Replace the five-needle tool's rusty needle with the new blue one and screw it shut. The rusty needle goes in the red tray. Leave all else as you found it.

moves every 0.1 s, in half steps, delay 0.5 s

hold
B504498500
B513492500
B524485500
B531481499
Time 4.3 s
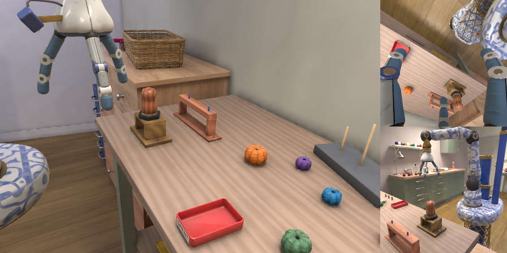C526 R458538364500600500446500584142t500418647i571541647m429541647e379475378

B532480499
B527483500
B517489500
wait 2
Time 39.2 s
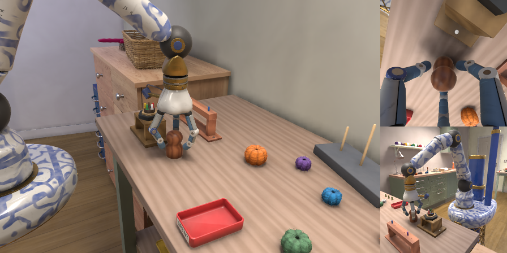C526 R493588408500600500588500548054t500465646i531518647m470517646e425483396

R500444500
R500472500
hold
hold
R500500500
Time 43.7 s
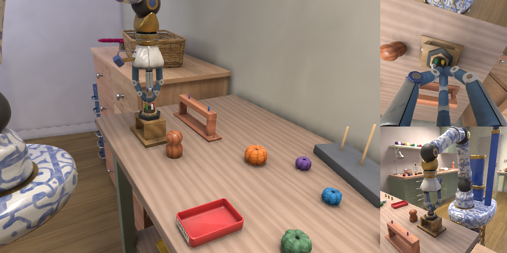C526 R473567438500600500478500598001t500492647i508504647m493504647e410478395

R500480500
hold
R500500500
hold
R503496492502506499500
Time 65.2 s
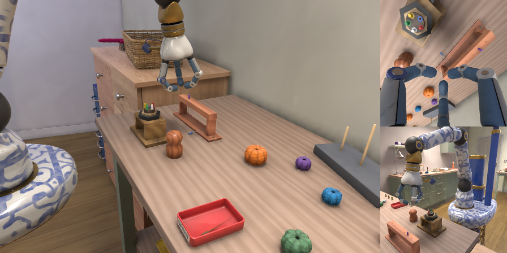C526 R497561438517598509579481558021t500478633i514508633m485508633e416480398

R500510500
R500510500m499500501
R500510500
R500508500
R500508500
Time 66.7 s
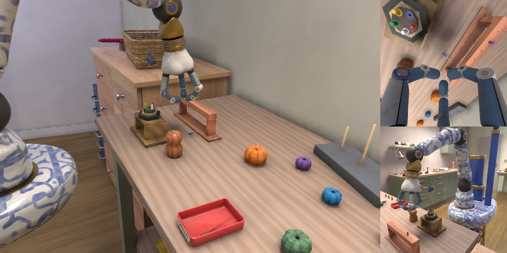C526 R498569435518598510586479547016t500484633i513508632m486508633e417480399

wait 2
R505520502497502503500
R508540505497504508500
R514556508495506510500e538524537
R513562506494506511500
R513566506495504508500
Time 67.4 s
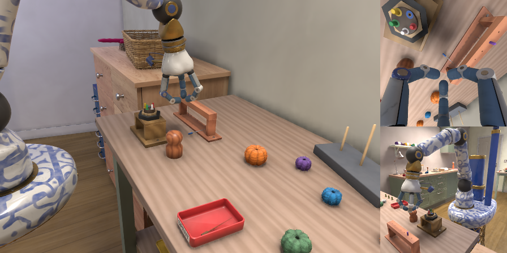C526 R498569435518598510586479547016t500484633i513508632m486508633e417481399

R510564505498502505500
R508556503
R503546503
R503534501
R500522500
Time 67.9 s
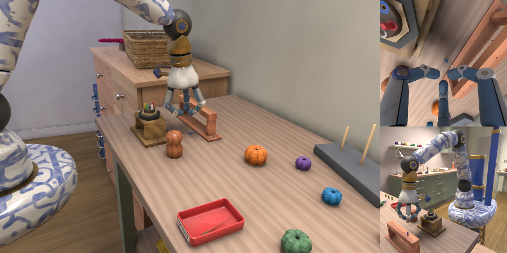C526 R501582437511599505589488545016t500484633i513508632m486508633e424485406

R503514501
R503514503
R506514504
R505512502
R503508501
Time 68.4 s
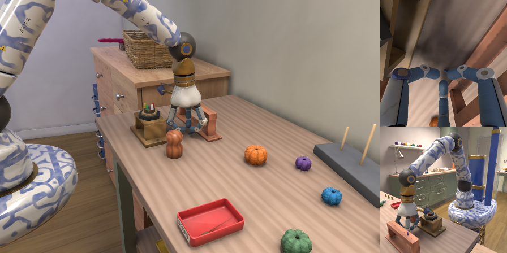C526 R502594438509599504589490544016t500484633i513508632m486508633e431490410

hold
hold
hold
Rt500505500i496497500m504498500
hold
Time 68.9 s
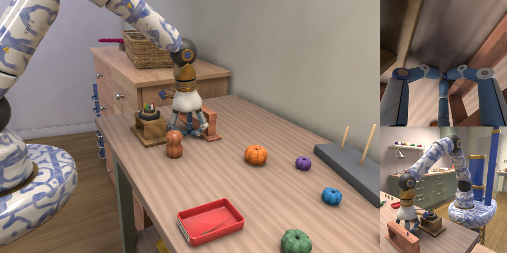C526 R503598438510599504589489544016t500484633i513508632m486508633e433492412

Rt500505500m505497500
Rt500505500i496498500m505497500
Rt500505500i496498500m505497500
Rt500505500i496498500m505497500
Rt500500499i498499498m502499498
Rt500502498i496498496m505498496
R499498498t500502497i495497495m505498495
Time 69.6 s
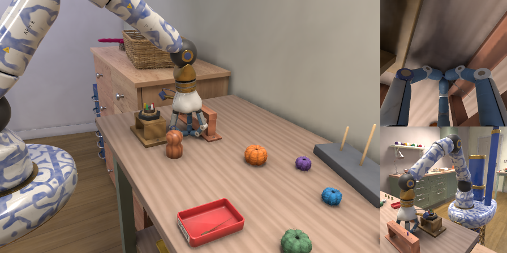C526 R503598438510599505589489544007t500489633i510506632m490506633e434492412

R497492497
R495488498
R495484498i495498497
R497480497
R497478497
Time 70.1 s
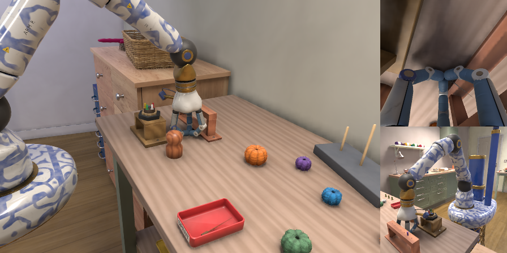C526 R503598438510599505589489544002t500492633i509505633m492504633e433492412

R499476498
R500476500
R500482500
hold
hold
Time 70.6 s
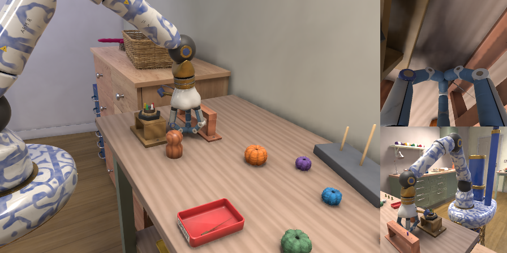C526 R502595438510599505589489544001t500493632i509504633m492504633e432490410

hold
R494494500491490504500
R487490501479478506500
R484488502475472507500
R481490501476472509500
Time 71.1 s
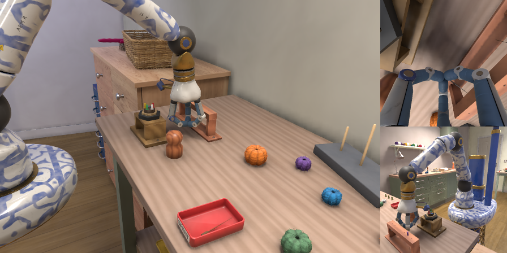C526 R502590437510599505589489544001t500493632i509504633m492504633e430489409

R483488500476472511500
R484488502476472511500
R484488504476472511500
R482488503477472513500
R484486502477472513500
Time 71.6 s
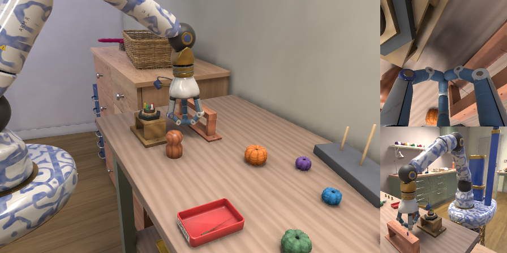C526 R500588437506600494583498556001t500493632i509504633m492504633e429490412

R484484504477472513500
R482480505476472511500
R481476507478472509500
R478468510477474502500
R479462512477474496500
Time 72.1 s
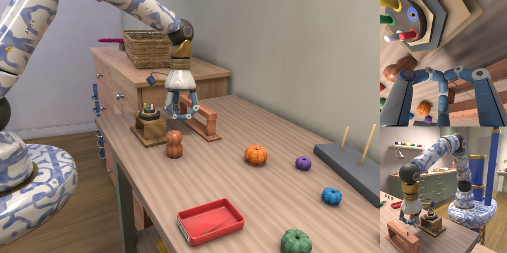C526 R495585437501597474565519573001t500493632i509504633m492504633e430493417

R479458512480476488500
R480458514484480480500
R479460512486482475500
R482464513487482473500
R482468513489482472500
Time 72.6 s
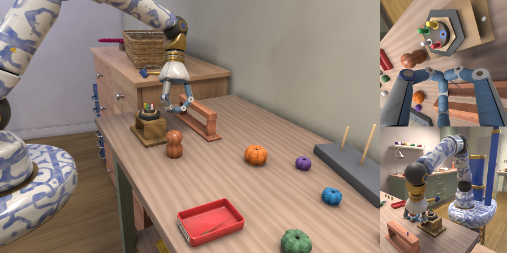C526 R490579438502589455543540581001t500493632i509504633m492504633e428494422

R481472512488482475500
R482470509486482475500
R481468507484482476500
R483470506483482479500
R485474506480482482500
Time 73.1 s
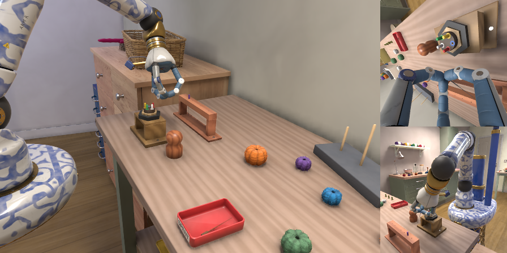C526 R486568441527579445535545582001t500493632i509504633m492504633e416489422

R484478504477482485500
R485480501476480488500
R485484499473482491500
R487488499472482494500
R489492500471484496500
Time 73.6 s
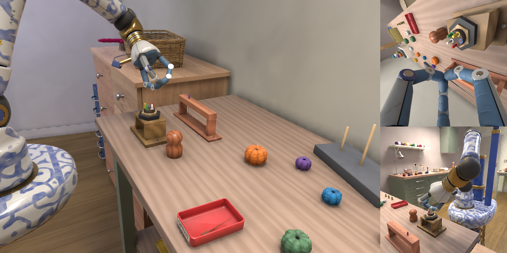C526 R482560444553563443532547582001t500493632i509504633m492504633e407485420

R490492497470486499500m504498497
R492494495467486502500
R492496495465488505500
R491498493465490505500
R493498492466490507500
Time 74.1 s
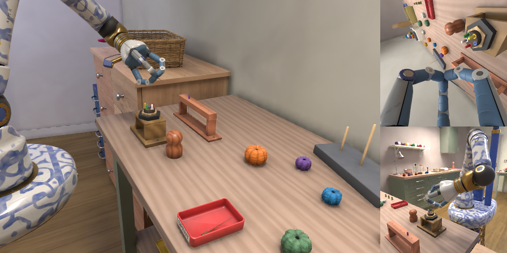C526 R478554444568544442523562575001t500493632i509504633m492504633e402485420

R495498491467490508500
R495498491465492509500
R493498494465494509500
R495500491463496510500
R494500490464496512500
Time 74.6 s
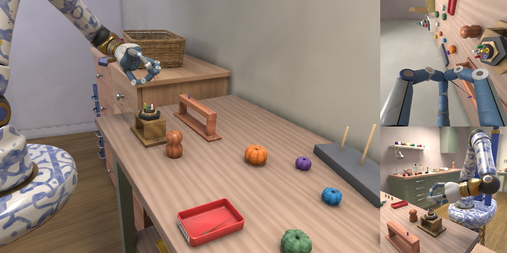C526 R476553443575527440514582555001t500493632i509504633m492504633e401486423

R495500491465496514500
R495498491465498514500
R496500491465498514500
R496500489465500514500
R496500491468500512500
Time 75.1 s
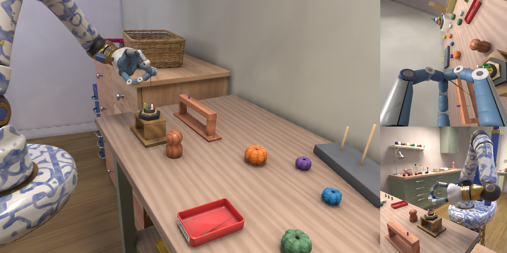C526 R475552441577514438504596527001t500493632i509504633m492504633e401488426

R498500494479500508500
hold
hold
hold
R500500500499498496500t500503498i495499497m504499498
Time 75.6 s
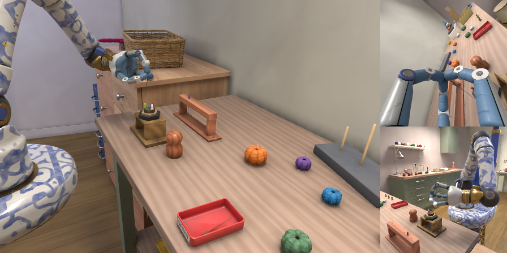C526 R473551438578503437491599494001t500493632i509504633m492504633e401490429

R500500500499496492500
R499502503498492488500
R499504503496490484500t500502499
R501508502495490482500e490516523
R501510502497488482500m504498497
R498512501496490484500
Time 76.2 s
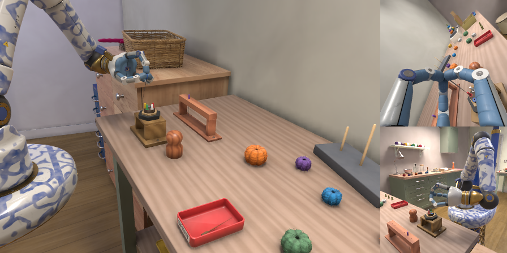C526 R473551438578499437489598484001t500493632i509505633m492504633e401490430

R498510501497492486500
R500510500498494490500
R500510500498496494500
hold
R500504500
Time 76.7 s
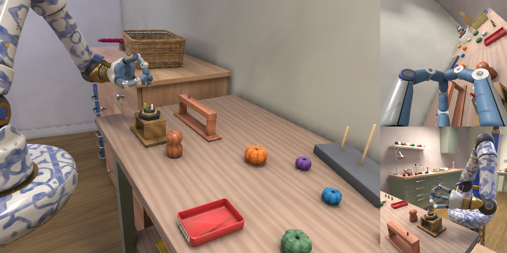C526 R473553438582486444504598481001t500493632i509505633m492504633e399494435

hold
hold
hold
R502500499
R504502500
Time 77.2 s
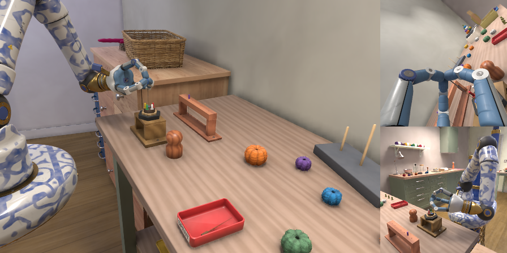C526 R473555439583479449512597480001t500493632i509505633m492504633e399497439

R504504499
R502506499
hold
hold
hold
hold
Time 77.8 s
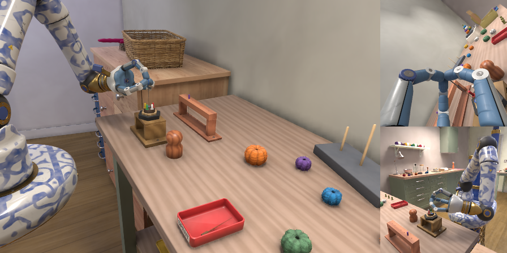C526 R473556439583479449512597480001t500493632i509505633m492504633e399498439

R498502501
R497504499
R499508498
R500514500
R500520500
R500522500
R500522500
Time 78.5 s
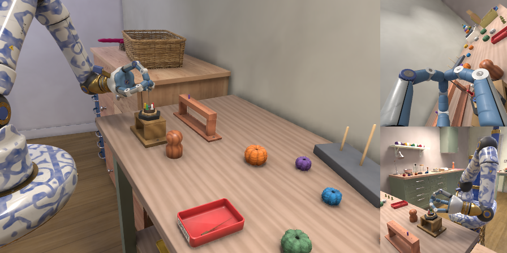C526 R473557439583479449512597480001t500493632i509505633m492504633e399498440

R500522500
R500522500m504498498
R500520500
R500516500
R500508500
